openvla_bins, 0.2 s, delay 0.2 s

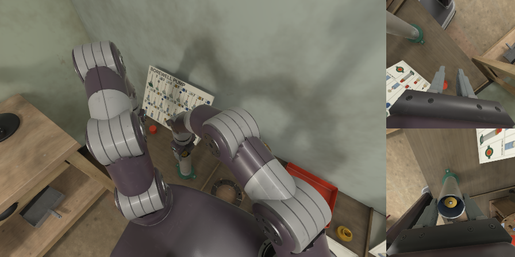R -40 105 781, 0 56 83, 65 -63 42, 59. L -248 18 814, 1 68 73, -100 2 -1, 29. Base. Head 24 56. Camera 934, 0 -56 -83

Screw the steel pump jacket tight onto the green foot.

128 128 128 128 128 129 189 128 128 128 128 128 128 80 128 128 128 128 128
